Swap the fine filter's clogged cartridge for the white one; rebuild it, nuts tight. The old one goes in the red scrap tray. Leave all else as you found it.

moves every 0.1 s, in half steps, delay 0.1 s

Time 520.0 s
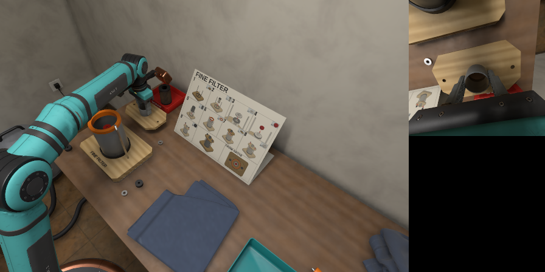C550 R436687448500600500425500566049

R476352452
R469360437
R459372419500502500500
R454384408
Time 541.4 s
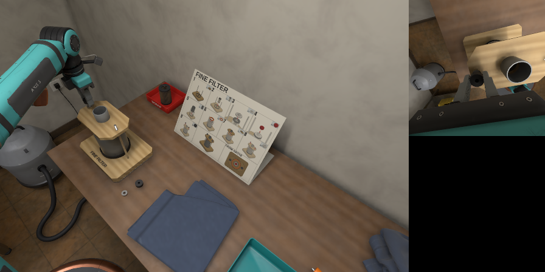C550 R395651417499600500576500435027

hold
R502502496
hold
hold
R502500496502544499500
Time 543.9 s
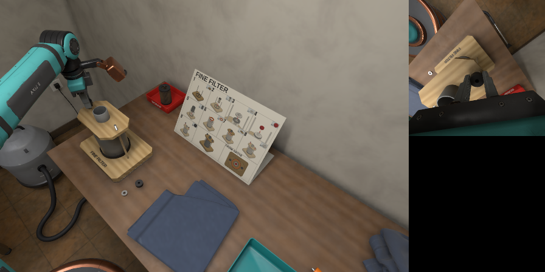C550 R395653417500600500474500596027

R504500499500628500500
R506500498500628500500
R505500497500628500500
R505500497500626500500
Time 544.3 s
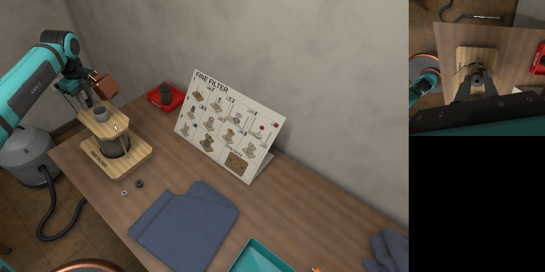C550 R395653417500600500551500586027

R505500496500594500500
hold
R505500496500514500500
hold
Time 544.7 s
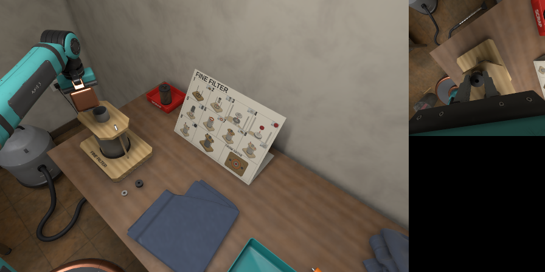C550 R395653417500600500586500550027

hold
R505500496500456500511
R505500496500412500500
R505500496501378498500
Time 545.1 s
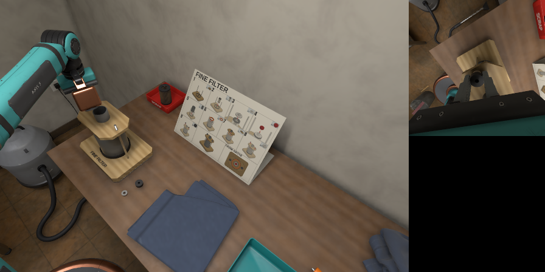C550 R395653417500600500579501561036

R500496497501372499500
R498496497502372499500
R501496497500374500500
R502496498500374500500
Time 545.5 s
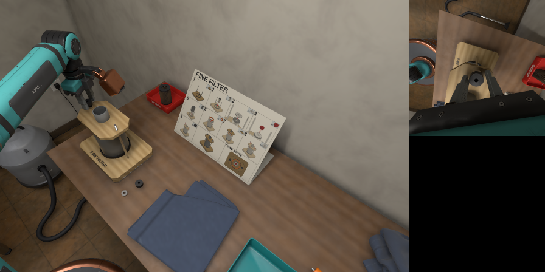C550 R395654417500600500511500599038

R502496498502374500500
R501496496502372500500
R500496496502374501500
R501496496500374500500
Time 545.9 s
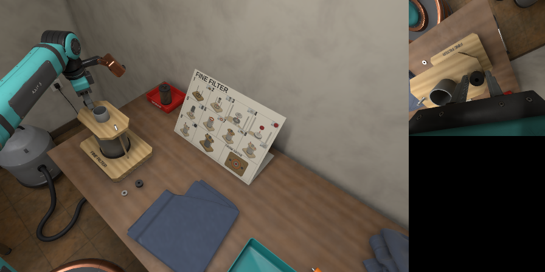C550 R395653417500600500436500577038

R500496497501374501500
R501496497501372502500
R501496497501372502500
R502498498500374500500
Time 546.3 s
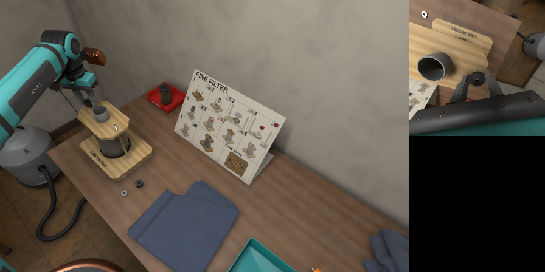C550 R395653417500600500400500508038

R502498498500374500500
R500498498500374500500
R502496496499374502500
R501496496499374502500
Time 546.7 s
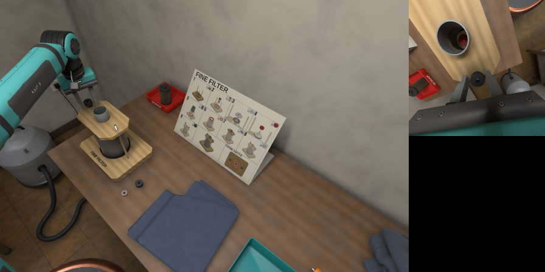C550 R395653417501600500425501434038

R500496497500374503500
R501496497501372502500
R501496497500372500500
R502498498500374500500
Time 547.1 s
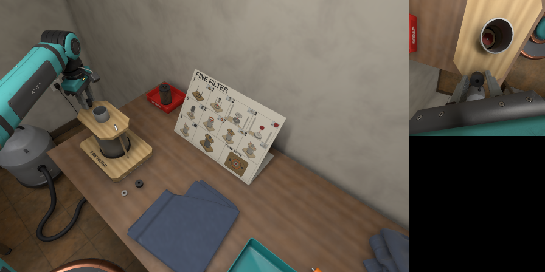C550 R395653417500600500495500400038

R500498498498374500500
R501498498500376500500
R499496497500408500500
hold
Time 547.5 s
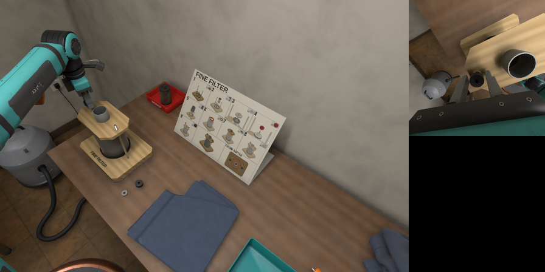C550 R395653417500600500568500426038

hold
R502498499499500498500
hold
R502498496500500500500
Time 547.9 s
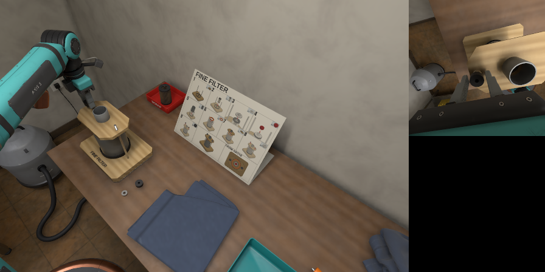C550 R395653417500600500576500435038

hold
R502496496500504500462
R500496497500536500500
R500498497500580500500
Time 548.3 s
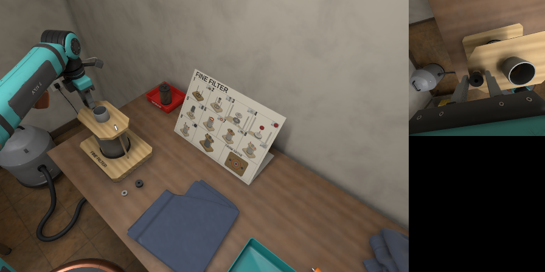C550 R395653417500600500575500434029

R501498496500614500500
R502498497500626500500
R502498496500628500500
R501498498500628500500
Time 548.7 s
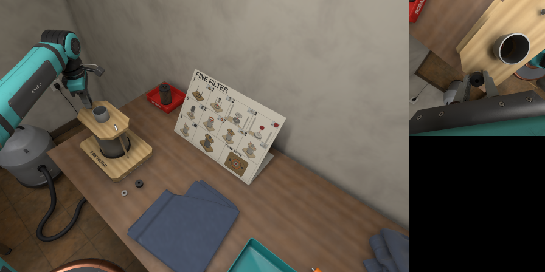C550 R395653417500600500516500401028

R502498498500628500500
R502498498500626500500
R502498499500626500500
R502498499500626500500
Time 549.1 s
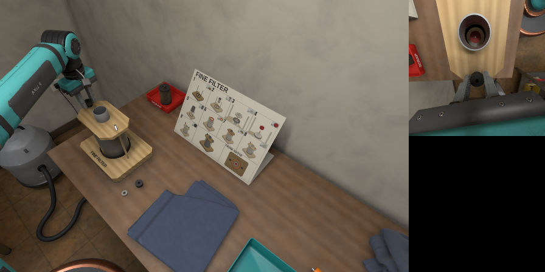C550 R395653417500600500440500420028

R501498499500628500500
R503498500500628500500
R503498499501628498500
R502498499500626498500
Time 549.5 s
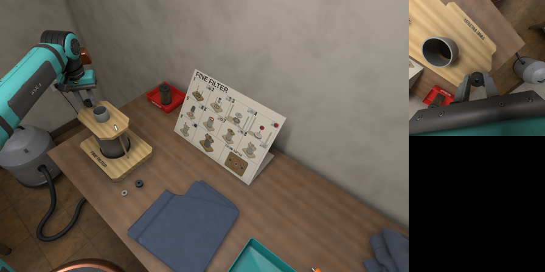C550 R395653417500600500401500487028

R504498500500626498500
R504498499500626498500
R504498500499628498500
R504498500499628498500
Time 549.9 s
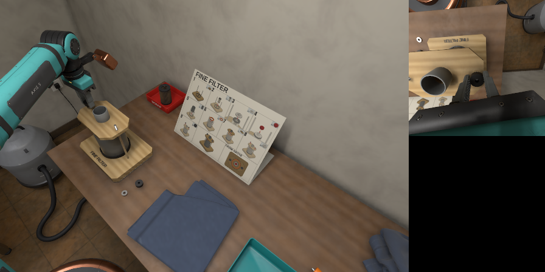C550 R395653417500600500421500562028

R504498499499628499500
R506498499498626499500
R505498498501626498500
R504498499500626498500
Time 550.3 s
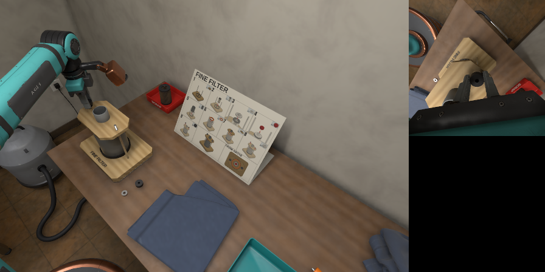C550 R395653417499600500490500599028

R506498498498628498500
R505498497498628498500
R506498498499626498500
R505498497499598498500
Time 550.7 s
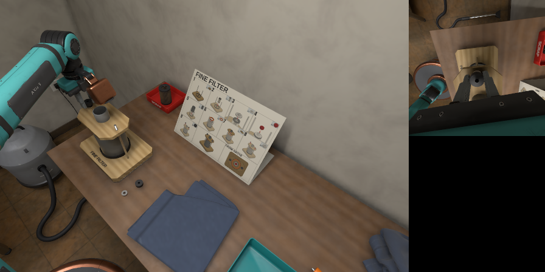C550 R395653417500600500565500576028

R504498496499556499500
hold
hold
hold
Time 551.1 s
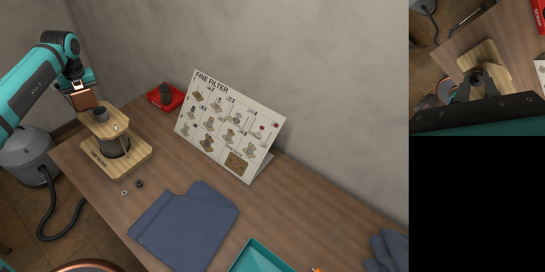C550 R395653417500600500587500550028

R505498496500454500510
R505498496500410500500
R505498496498376499500
R500498497499372499500
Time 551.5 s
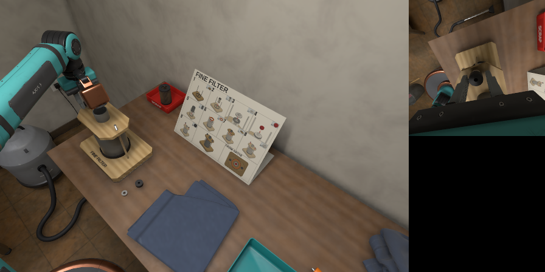C550 R396653417499600500566500575038

R499496498500372500500
R499496498502374499500
R501496496502374500500
R500498496502374500500
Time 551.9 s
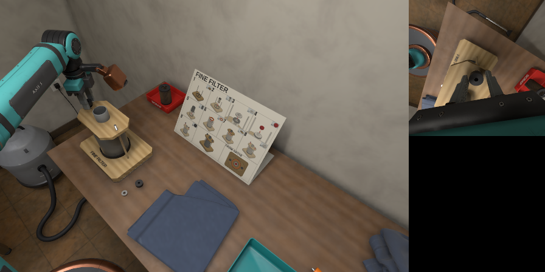C550 R395653417500600499491501600038

R501498496500374500500
R501498498502372501500
R501496498502372501500
R501496496501374501500
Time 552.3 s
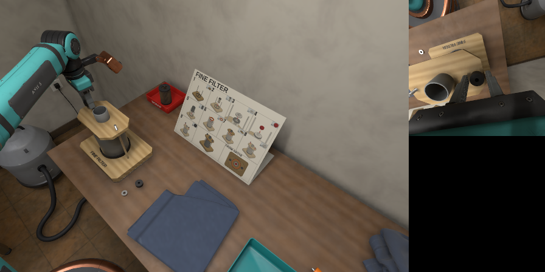C550 R395653417500600500422500563038

R502496496500374500500
R501498497500374500500
R500498498500372502500
R500498498500374502500
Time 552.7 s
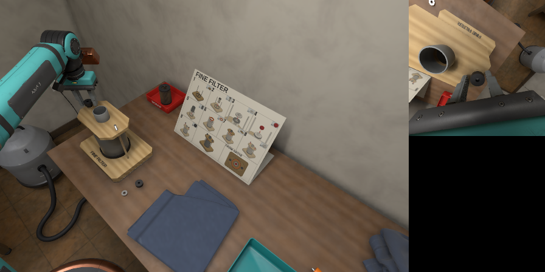C550 R395653417501600500401501488038

R501496496500374502500
R502496496500374500500
R502496497502374501500
R500498497501374501500
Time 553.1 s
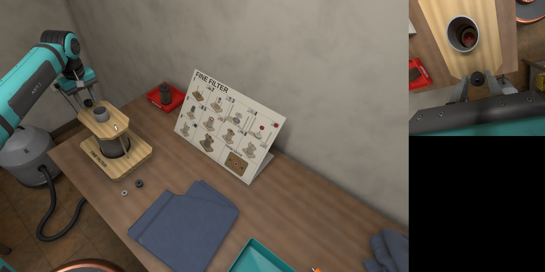C550 R395653417501600500439500420038

R501498497498374501500
R499498498498372501500
R502498498498372500500
R502496498500374500500
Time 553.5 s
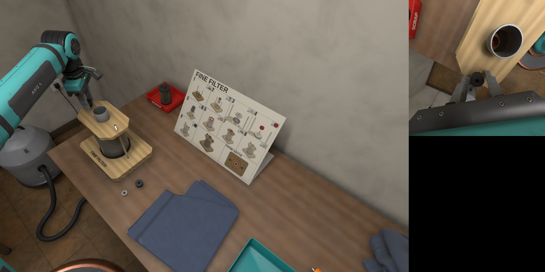C550 R395653417500600500515500401038

R501496496500376500500
R499496497500410500500
R500498497500452500500
hold
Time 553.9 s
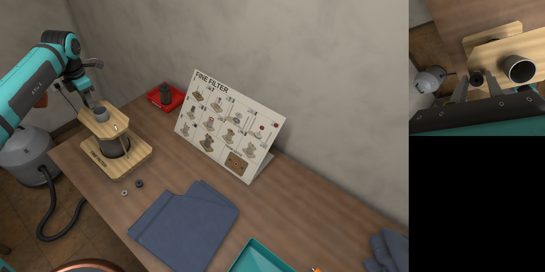C550 R395653417500600500574500433038

hold
hold
R500498497500546500461
R500498497500590500500
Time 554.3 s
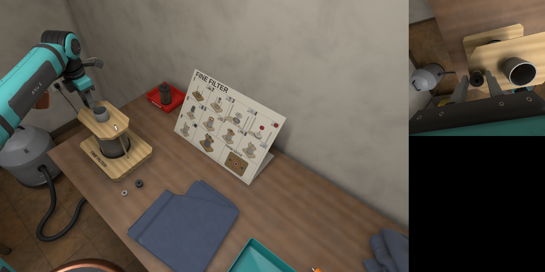C550 R395653417500600500575500434038

R500498497500622500500
R502498497500626500500
R502498496500628500500
R500498498500628500500
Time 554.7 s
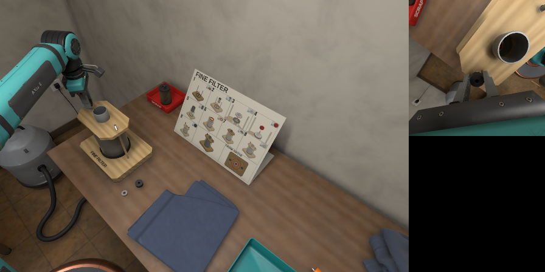C550 R395653417500600500513500401028

R502498498500628500500
R502498498500626500500
R502498499500626500500
R502498499500626500500
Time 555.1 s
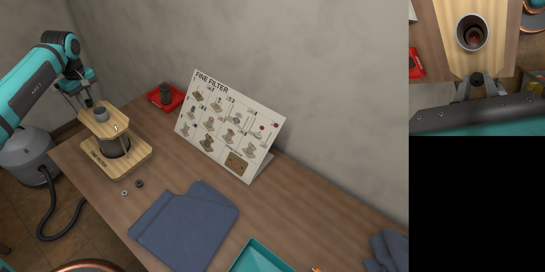C550 R395653417500600500437500422028

R501498499500628500500
R503498499500628500500
R502498501500628500500
R502498500500626498500
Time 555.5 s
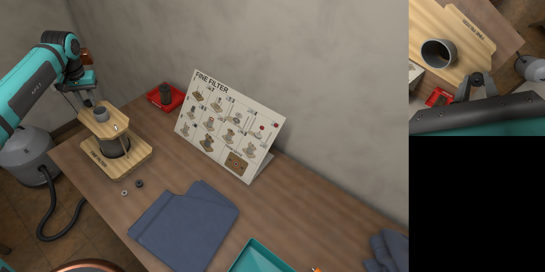C550 R395653417500600500400500491028

R504498500502626498500
R504498499502626498500
R504498500501628497500
R504498499500628497500
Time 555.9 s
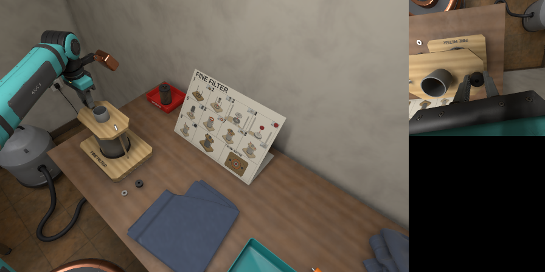C550 R395653417499600500424500565028

R506498500500626497500
R506498499499626497500
R505498498499626497500
R506498499498628498500
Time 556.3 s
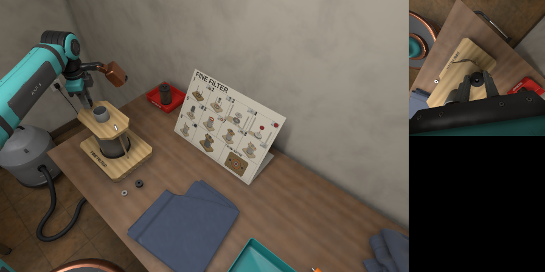C550 R395653417499600500494500600028

R506498498498628498500
R505498497498628499500
R505498497497624499500
R505498496497590500500
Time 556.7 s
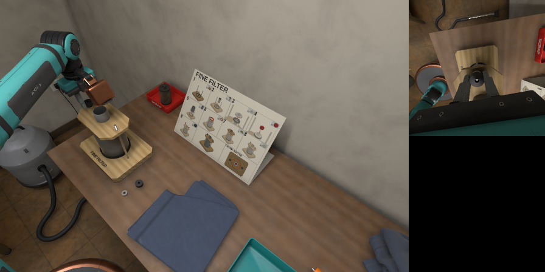C550 R395653417500600501568500574028

R505498497499546499500
hold
R505496496500502500500
hold
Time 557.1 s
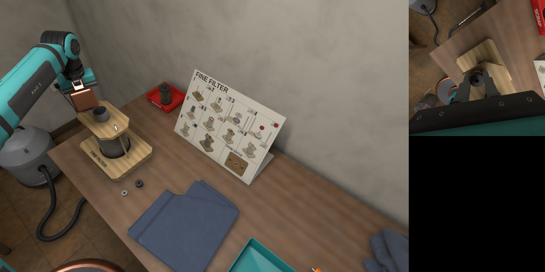C550 R395654417500600500587500550028

hold
R505496496500454500510
R505496496500410500500
R502498497500376500500
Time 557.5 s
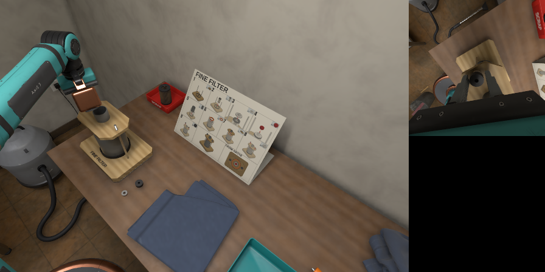C550 R395653417500600500579500561038

R500498497500372500500
R499498498500372500500
R501496497500374500500
R499498496502374500500
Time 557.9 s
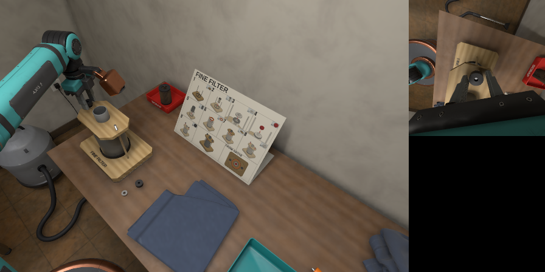C550 R396654417500600499511501599038

R500496496502374500500
R501496496502372500500
R501496498502372501500
R501498498502374501500
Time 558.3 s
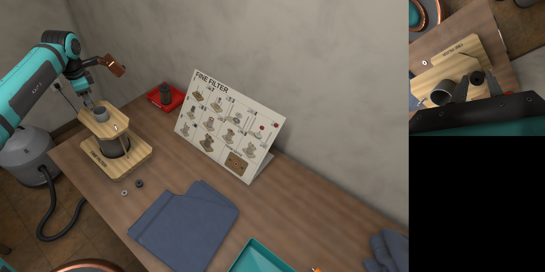C550 R395653417500600499436500577038

R501498496500374500500
R502498496500374500500
R501498497500374500500
R502496498502374502500
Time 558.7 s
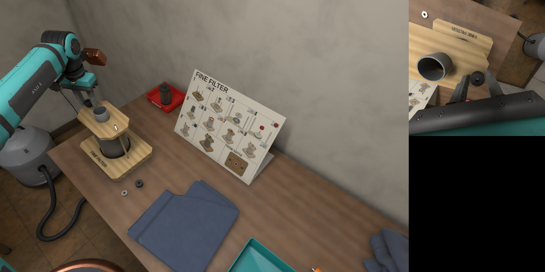C550 R395654417501600499400501508038

R500496498502374502500
R501496496502372502500
R502498496500372500500
R502498497500374500500
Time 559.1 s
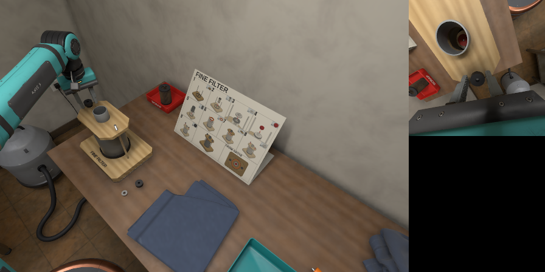C550 R395653417500600500425500434038

R500498497500374500500
R499498498498374501500
R499498498498372501500
R502498498498374500500
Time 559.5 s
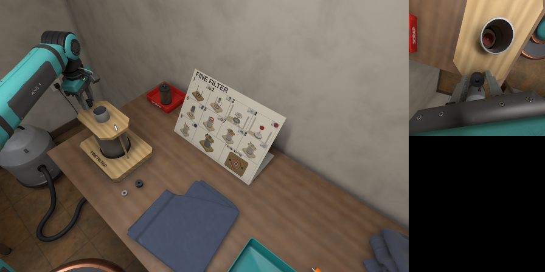C550 R395653417500600500495500400038

R502496496500374500500
R501496496500376500500
R499496497500408500500
R500498497
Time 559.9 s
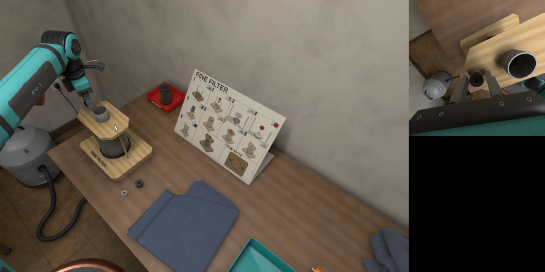C550 R395653417500600500567500426038

hold
R500498497500500500500
hold
hold
R502496496500544500461
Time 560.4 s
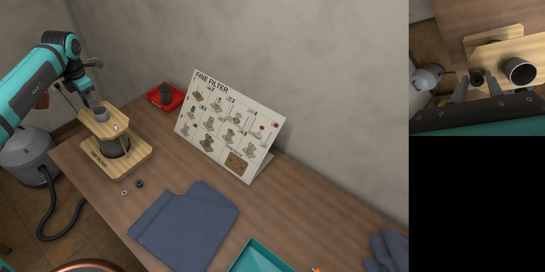C550 R395654417500600500576500435038

R502496496500590500500
R501496496500622500500
R502498497500628500500
R502498496500628500500
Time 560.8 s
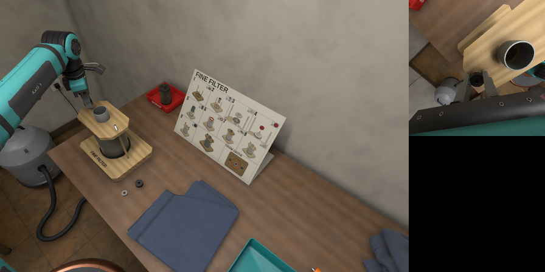C550 R395654417500600500532500405027

R500498498500628500500
R502498498500626500500
R502498498500626500500
R502498499500626500500
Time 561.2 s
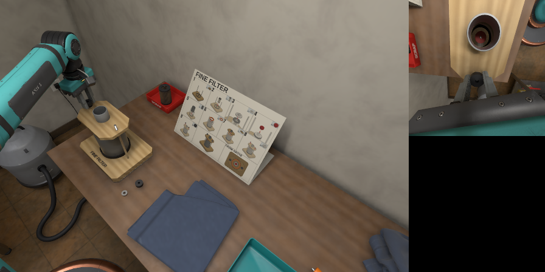C550 R395654417500600500454500411027

R502498499500628500500
R501498499500628500500
R503498499500628500500
R503498499500626500500
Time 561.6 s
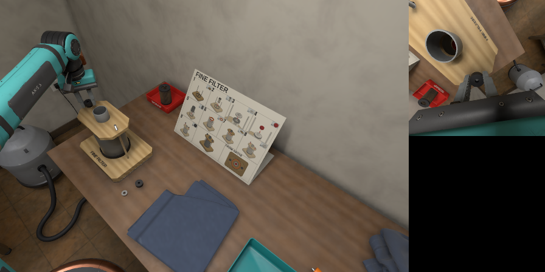C550 R395654417500600500404500472027

R502498500500626498500
R504498500500626498500
R504498499500628498500
R504498500499628498500
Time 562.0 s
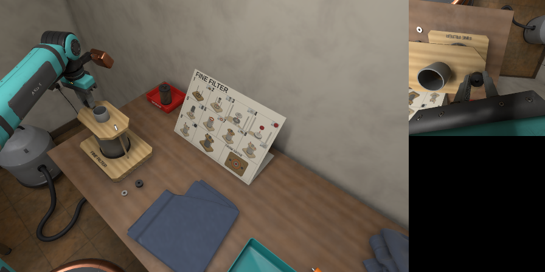C550 R395654417499600500413500549027

R504498499500626497500
R506498500500626497500
R506498499499626497500
R505498498499628497500
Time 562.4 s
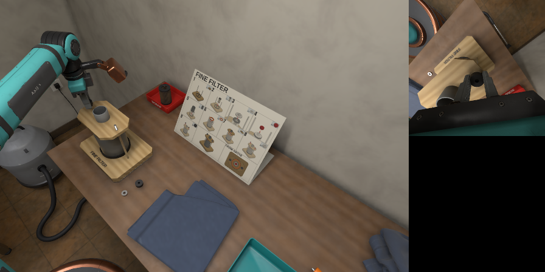C550 R395654417499600500474500597027

R506498499498628498500
R506498498498628500500
R505498497498626500500
R505498497498624501500
